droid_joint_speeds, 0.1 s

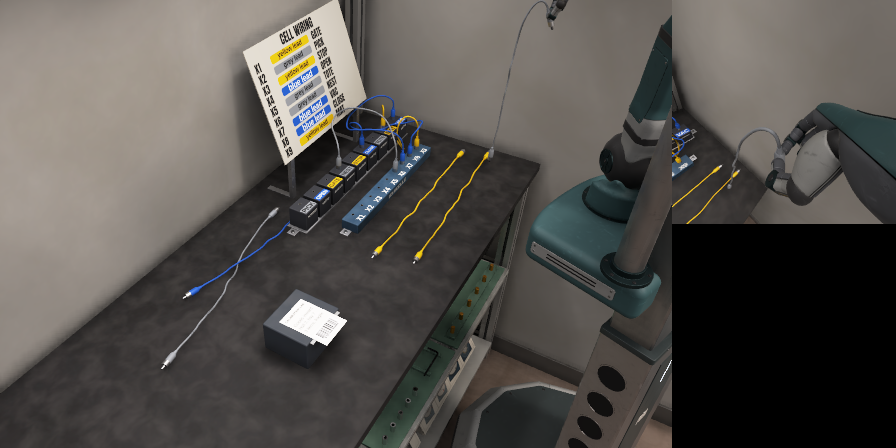R joints 35 -13 114 42 31, 437 -225 465, 24 21 -95, 51 -86 -6, 4, tips 19 31 109, 18 54 110, 7 46 62. Torso joints 730. Base. Camera -352 1096 1027, 59 -50 -63, -64 -77 0

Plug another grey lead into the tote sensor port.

[0.00, 0.00, 0.00, 0.00, 0.00, 1.00, 0.000, 0.000, 0.000, 0.000, 0.000, 0.000, 0.000, 0.000, 0.000, 0.000, 0.000, 0.000, 0.00]
